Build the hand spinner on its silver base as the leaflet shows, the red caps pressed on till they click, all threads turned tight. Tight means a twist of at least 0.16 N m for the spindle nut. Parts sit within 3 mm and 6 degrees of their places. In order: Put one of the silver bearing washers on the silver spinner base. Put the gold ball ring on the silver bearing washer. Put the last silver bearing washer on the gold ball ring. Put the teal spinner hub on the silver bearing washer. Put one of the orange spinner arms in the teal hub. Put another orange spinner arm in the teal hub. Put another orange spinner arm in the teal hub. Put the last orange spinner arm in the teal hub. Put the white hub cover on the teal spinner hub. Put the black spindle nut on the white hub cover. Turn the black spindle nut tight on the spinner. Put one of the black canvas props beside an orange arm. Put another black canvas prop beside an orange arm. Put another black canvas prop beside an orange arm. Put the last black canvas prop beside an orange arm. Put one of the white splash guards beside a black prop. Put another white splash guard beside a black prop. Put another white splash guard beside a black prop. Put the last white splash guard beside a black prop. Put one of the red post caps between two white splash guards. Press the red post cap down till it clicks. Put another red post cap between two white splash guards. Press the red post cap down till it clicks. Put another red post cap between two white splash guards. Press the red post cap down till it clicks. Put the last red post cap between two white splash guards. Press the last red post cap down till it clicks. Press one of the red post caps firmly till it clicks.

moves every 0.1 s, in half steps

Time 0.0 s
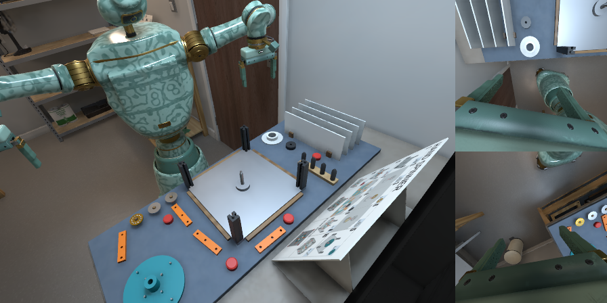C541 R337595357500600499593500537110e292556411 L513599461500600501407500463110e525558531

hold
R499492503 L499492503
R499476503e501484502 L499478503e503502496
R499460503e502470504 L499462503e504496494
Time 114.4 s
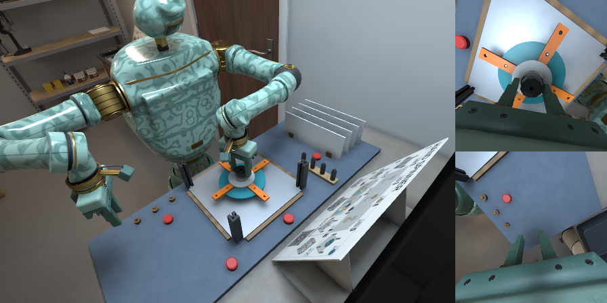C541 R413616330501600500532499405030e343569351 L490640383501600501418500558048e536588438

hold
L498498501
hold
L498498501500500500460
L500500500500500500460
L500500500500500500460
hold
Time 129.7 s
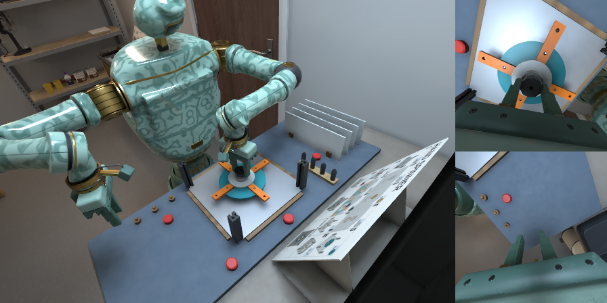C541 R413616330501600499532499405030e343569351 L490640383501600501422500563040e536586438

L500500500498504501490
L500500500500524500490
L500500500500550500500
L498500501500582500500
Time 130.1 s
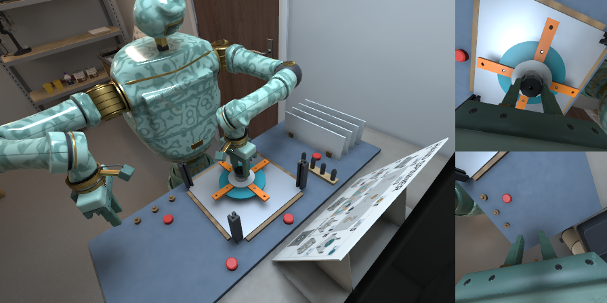C541 R413616330501600499532499405030e343569351 L490640383501600501435500576040e536585438

L498500501499606498500
L498500501499618498500
L498500501500618500500
L497500504499618498500
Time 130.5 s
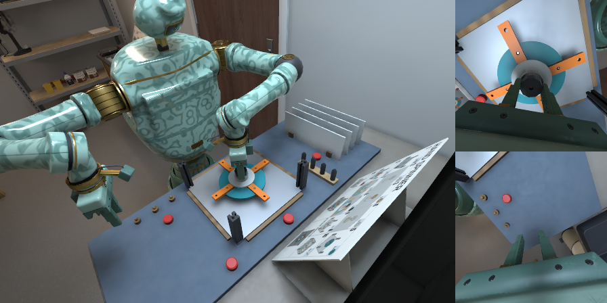C541 R413616330501600500532499405030e343569351 L490640383501600500510500600040e536579438

L497500504499620498500
L497500504500620500500
L497500504500620500500
L497500504500618500500
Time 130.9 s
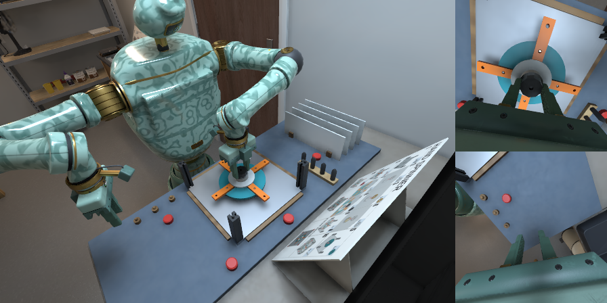C541 R413616330501600500532499405030e343569351 L490640383501600500582500557040e536574438

L498500505500620500500
L498500505499620498500
L498500505499620498500
L498500505499620498500
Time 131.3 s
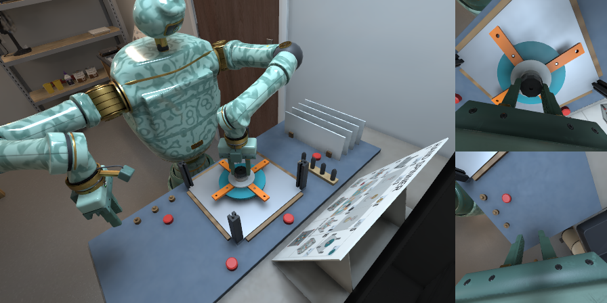C541 R413616330501600500532499405030e343569351 L490640383500600499596500473040e535569438

L500500504501618497500
L500500504501618497500
L500500504499620498500
L500500504499620498500
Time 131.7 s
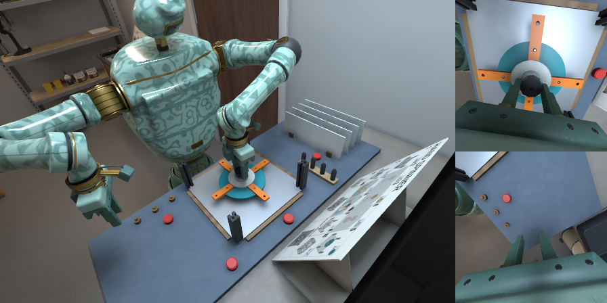C541 R413616330501600500532499405030e343569351 L489640383499600500542501409040e534566437

L502500504499620498500
L502500504499618498500
L501500502499618498500
L501500502499618498500
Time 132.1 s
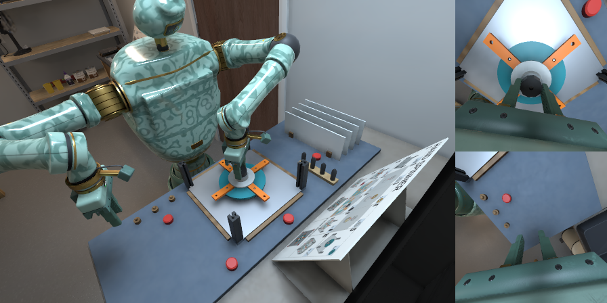C541 R413616330501600500532499405030e343569351 L490640383499600502458501409040e532563437

L501500502497620499500
L501500502497620499500
L500500500499616498500
L500500500500594500500
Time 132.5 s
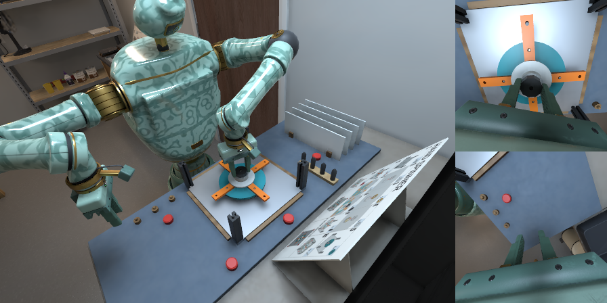C541 R413616330501600500532499405030e343569351 L490640383501600502404501473040e531560436

L500500500500568500500
L500500500500538500500
hold
hold
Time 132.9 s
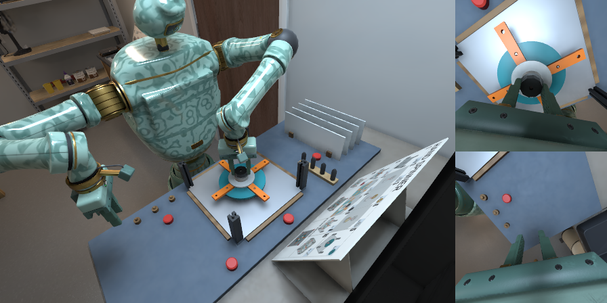C541 R413616330501600499532499405030e343569351 L490640383501600502400501505040e531560436

hold
L498500501498500501510
L498500501498500501508
L498500501500500500500
hold
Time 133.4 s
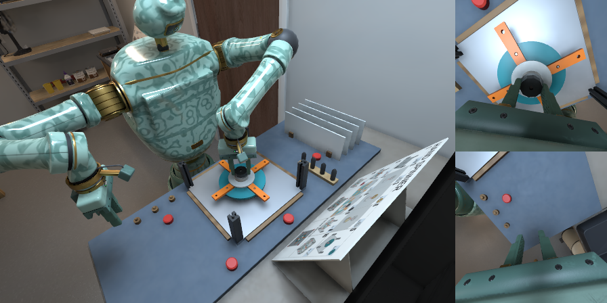C541 R413616330501600500532499405030e343569351 L490640383501600501400501505040e531560436

hold
hold
L500500500
hold
L500498500500488500500
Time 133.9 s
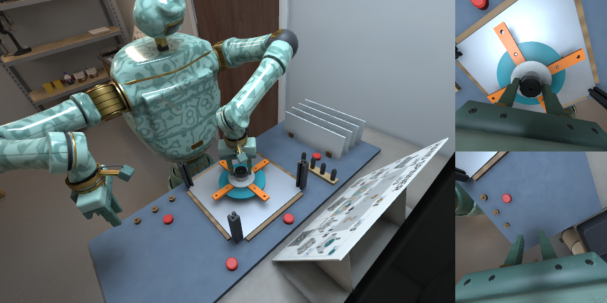C541 R413616330501600500532499405030e343569351 L490641383501600501400501505048e531560436

L500498500500466500500
L501500502500436500500
L501500502500408500500
L498498501498392501500e508514503
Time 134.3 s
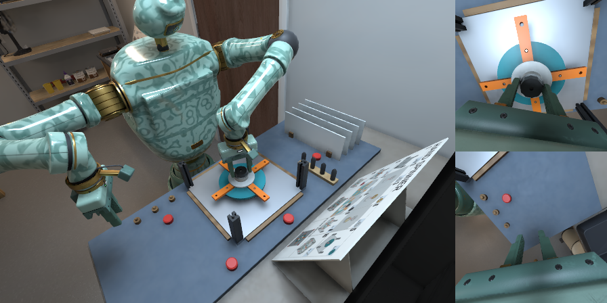C541 R413616330501600500532499405030e343569351 L490641383500600502407501463048e531561436

L500498500498386501500
L501500502500386500500
L499500503500386500500
L498498501500386500500
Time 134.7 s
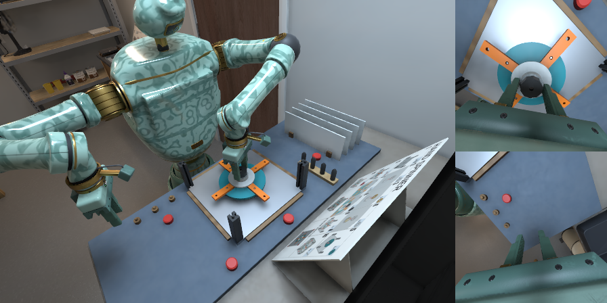C541 R413616330501600500532499405030e343569351 L490641383500600501465501406048e533563437

L500498500498384501500
L500500500498384501500
L501500502500386500500
L501498502500386500500
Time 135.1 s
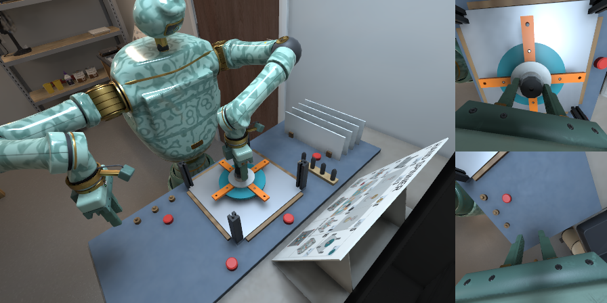C541 R413616330501600500532499405030e343569351 L490641383500600500546500411048e534566437

L498498501498384501500
L499500503500386500500
L500500500500386500500
L500500500500384500500
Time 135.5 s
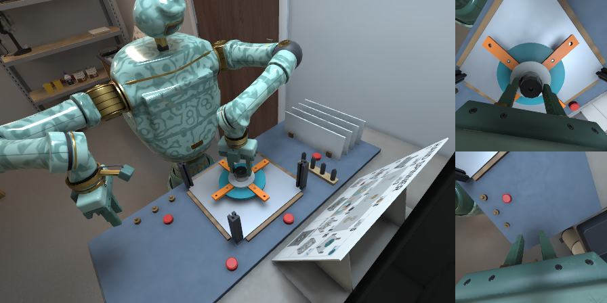C541 R413616330501600500532499405030e343569351 L490641383500600500597500475048e535569437

L500500500498386501500e505524502
L501498502498386501500
L499498503500386500500
L498500501500384500500
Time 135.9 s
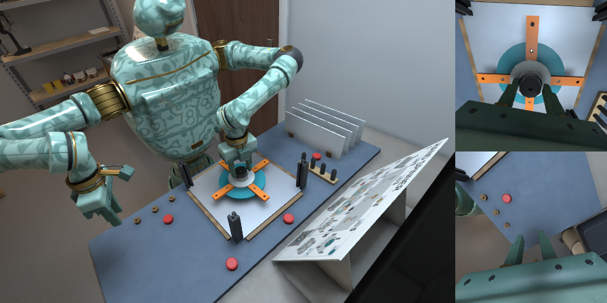C541 R413616330501600500532499405030e343569351 L490640383501600500583499555048e536574438

L498500501500384500500
L500500500500386500500
L501500502500386500500
L500498500498398501500
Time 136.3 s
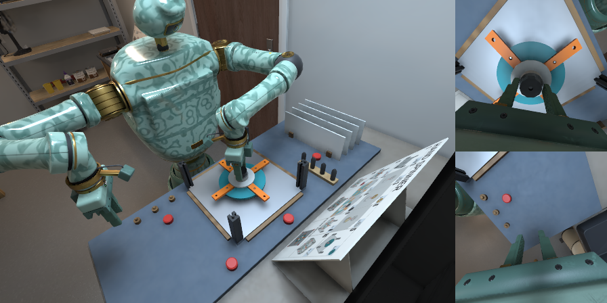C541 R413616330501600500532499405030e343569351 L490641383501600500515500599048e536578438

L500498500500420500500
L499500503500450500500
L498500501500478500500
hold
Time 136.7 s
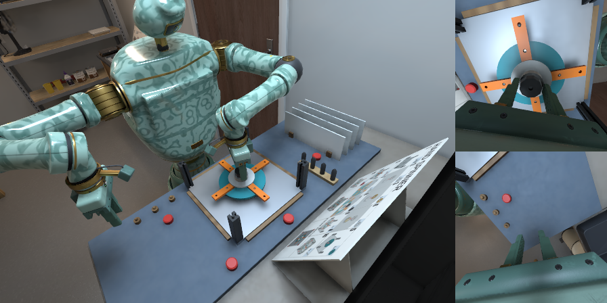C541 R413616330501600500532499405030e343569351 L490641383501600500474500597048e536581438

hold
hold
L501500502500500500460
L501500502500500500460
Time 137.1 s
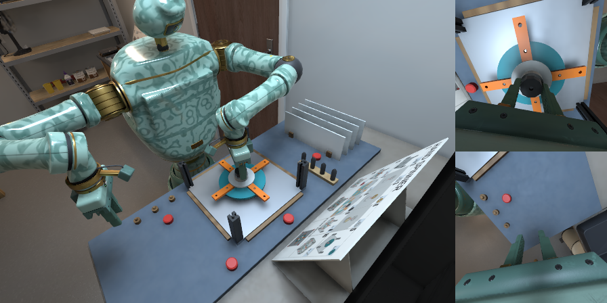C541 R413616330501600500532499405030e343569351 L490641383501600501474500597041e536581438

L499500503500500500490
L499500503500500500490
L499500503500514500490
L499500503500536500500
L499500503500566500500
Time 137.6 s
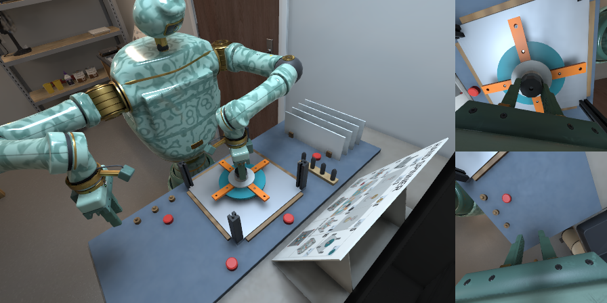C541 R413616330501600500532499405030e343569351 L490641383501600500485500599041e536580438

L499500503500596500500
L499500503500616500500
L499500503500622500500
L499500503500622500500
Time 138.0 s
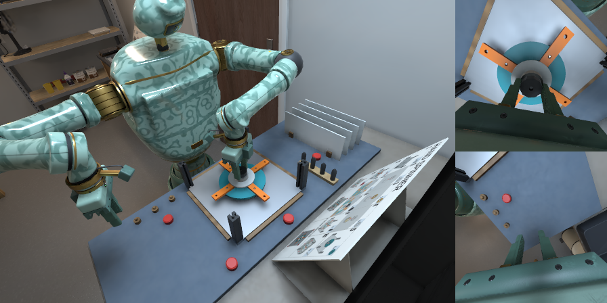C541 R413616330501600500532499405030e343569351 L490641383501600500558500581041e536575438

L499500503499622498500
L499500503499620498500
L499500503500620500500
L499500503501622497500
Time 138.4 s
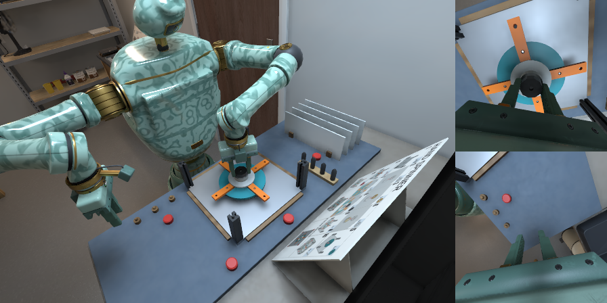C541 R413616330501600500532499405030e343569351 L490641383500600499600500507041e535571438

L499500503499622498500
L499500503499620498500
L499500503501620497500
L499500503499620498500
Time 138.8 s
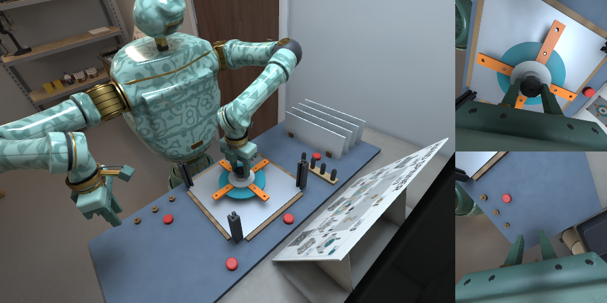C541 R413616330501600500532499405030e343569351 L490641383499600500569501428041e534567437

L499500503499620498500
L499500503499620498500
L499500503499620498500
L499500503499622498500
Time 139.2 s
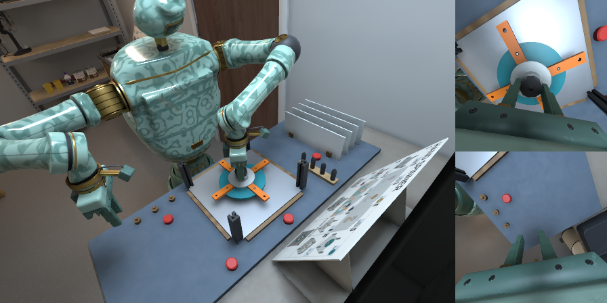C541 R413616330501600500532499405030e343569351 L490641383499600501488501401041e533564437

L499500503499620498500
L499500503499620498500
L499500503499620498500
L499500503500608500500
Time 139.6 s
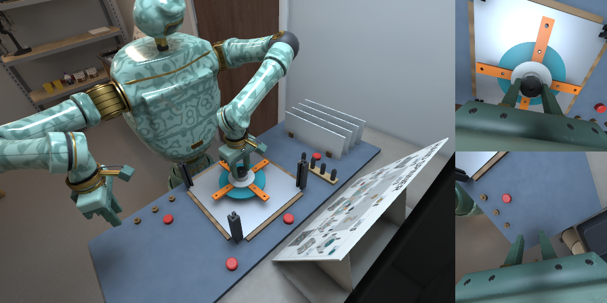C541 R413616330501600500532499405030e343569351 L490641383500600501417501445041e531561436

L499500503500586500500
L498500501500556500500
L500500500500528500500
hold
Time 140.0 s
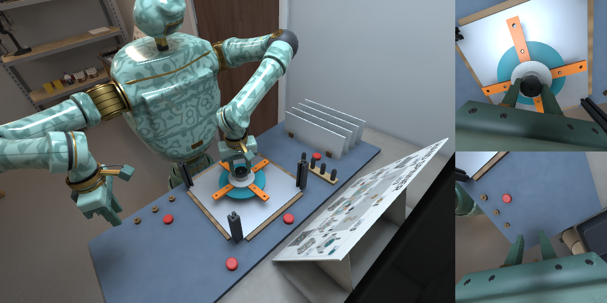C541 R413616330501600499532499405030e343569351 L490641383500600501401501485040e531560436

hold
hold
L500500500500508500500
L500500500500516500500
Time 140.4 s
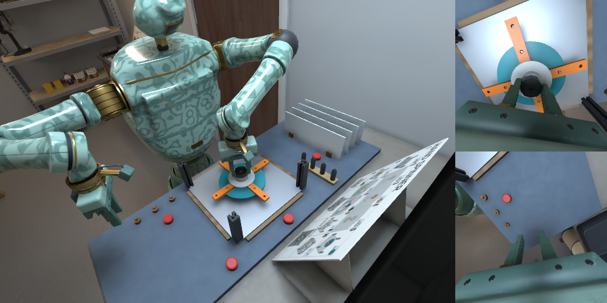C541 R413616330501600500532499405030e343569351 L490641383500600502401501487040e531560436

L498500501500522500500
L498500501499524498500
hold
L498500501500512500500
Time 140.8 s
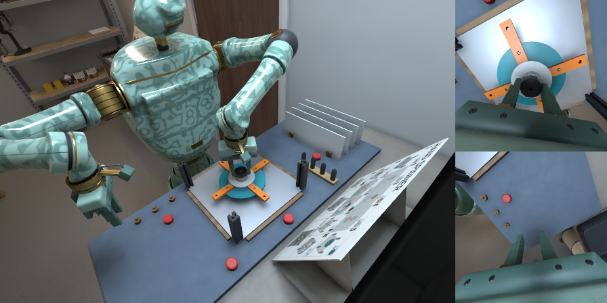C541 R413616330501600499532499405030e343569351 L490641383501600501400501495040e531560436

hold
hold
L498500501500508500510
L498500501500508500508
hold
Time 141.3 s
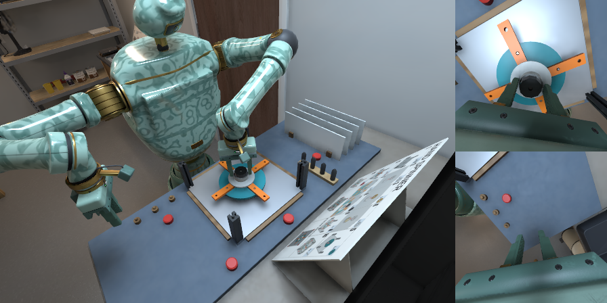C541 R413616330501600500532499405030e343569351 L489641383501600501400501498048e531560436

hold
L501496502
L501482502
L501468502
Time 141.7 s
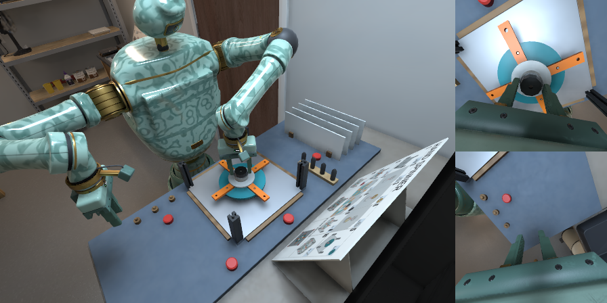C541 R413616330501600500532499405030e343569351 L490639383501600501400501499048e531559436

L511460504500494500500
L526464512500482500500
L559476525500458500500
L589490537500434500500
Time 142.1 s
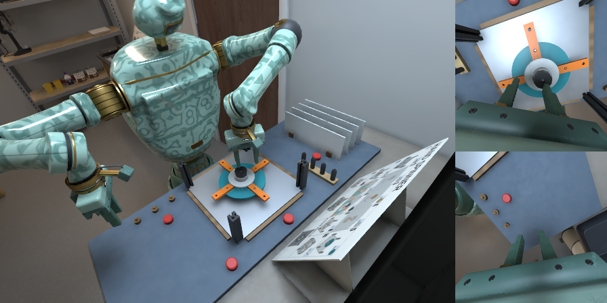C541 R413616330501600500532499405030e343569351 L498633387501600501403501478048e534555442

L608498543500420500500
L616500546500416500500
L617500548499416498500
L617498548499414498500
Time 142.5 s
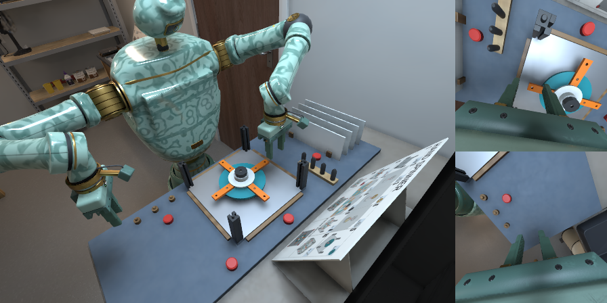C541 R413616330501600500532499405030e343569351 L522633396500600501433501426048e546556458

L614500547500416500500
L610506544500420500500
L591522536500434500500
L567538528500452500500
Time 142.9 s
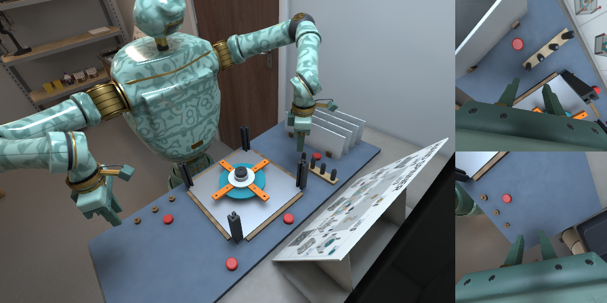C541 R413616330501600500532499405030e343569351 L543636405499600500481500402048e553559473

L536538516501472497500
L513526505
L501512502
L498504501500500500500
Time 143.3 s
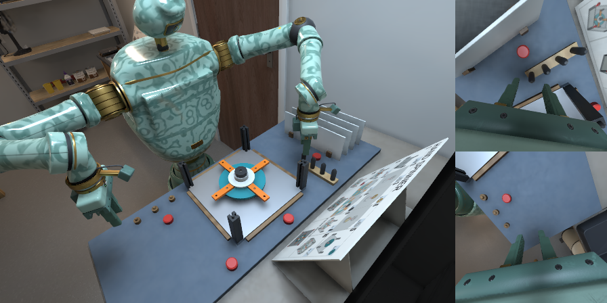C541 R413616330501600500532499405030e343569351 L546641406500600501489501401048e554562474

hold
hold
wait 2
L500504500
L499510498
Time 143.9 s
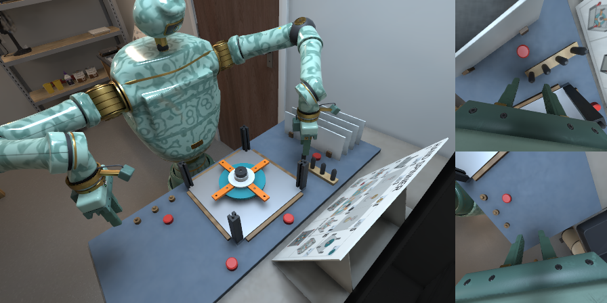C541 R413616330501600499532499405030e343569351 L546641406500600501489501401048e554563474

L499518498
L500524500501502502500
L500534500
L498540501500500500500
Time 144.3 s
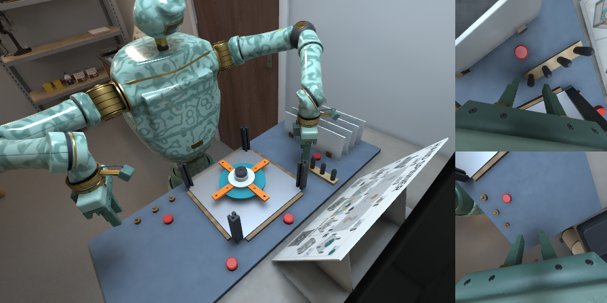C541 R413616330501600499532499405030e343569351 L546647406499600501488501401048e554566473

L498536501
L500526500
L500512500
hold
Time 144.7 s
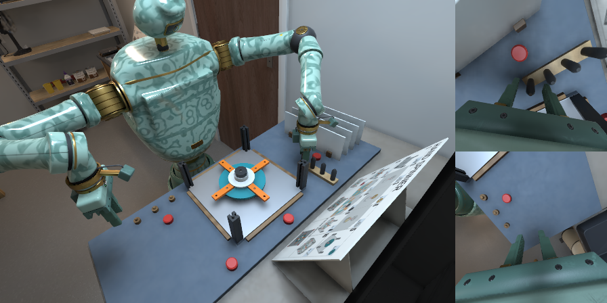C541 R413616330501600500532499405030e343569351 L546652406500600501489501401048e554569471

hold
hold
L501500502500500500460
L501500502500500500460
L498500501500500500460
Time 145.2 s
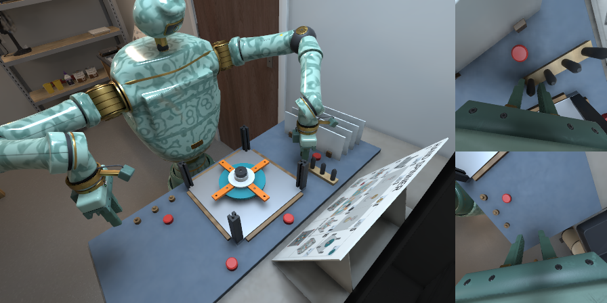C541 R413616330501600500532499405030e343569351 L546653406500600501489501401015e554569471

L498498501500500500485
hold
hold
L498492501
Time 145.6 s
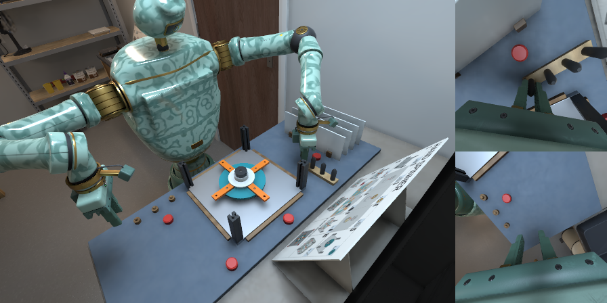C541 R413616330501600500532499405030e343569351 L546652406500600501489501401015e554569471

L498480501
L485458501500504500500
L460432500500512500500
L430426498500522500500
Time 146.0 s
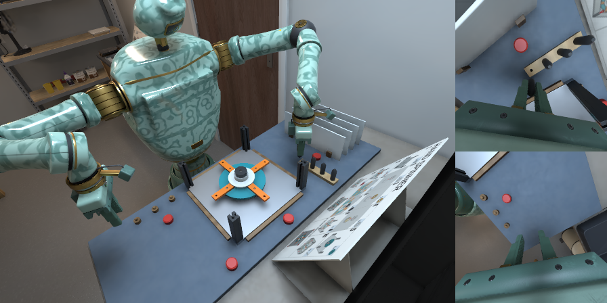C541 R413616330501600500532499405030e343569351 L541642406500600501483501402015e554564472

L403442498500530500500
L386466499500534500500
L380486500500536500500
L380496500501536502500
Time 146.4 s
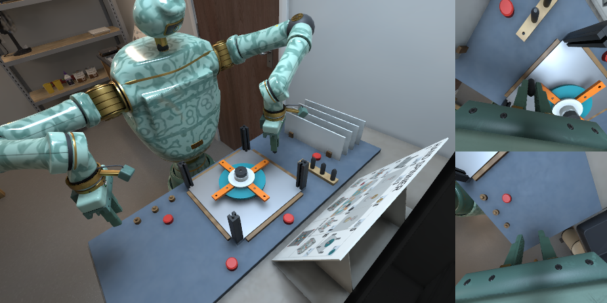C541 R413616330501600500532499405030e343569351 L517636405501600501459501409015e550558467

L380500500501536502500
L379502499501536502500
L379502499498538501500
L382500499498536501500
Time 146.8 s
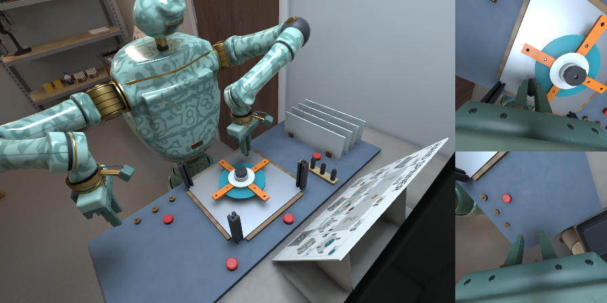C541 R413616330501600500532499405030e343569351 L492636405501600501436501423015e543557453

L384500499501536502500
L402500499501530502500
L428500499499522503500
L458502500499512503500
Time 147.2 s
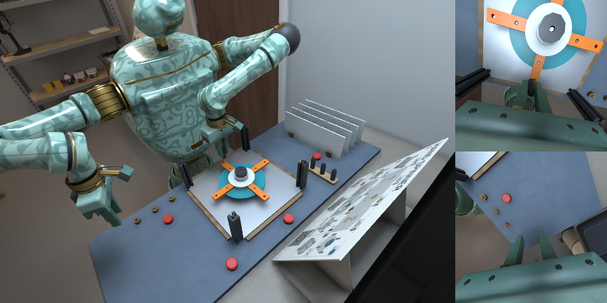C541 R413616330501600500532499405030e343569351 L474636404501600501422501437015e533556440

L482504500
L496508500500502500500
L500510500
L500508500
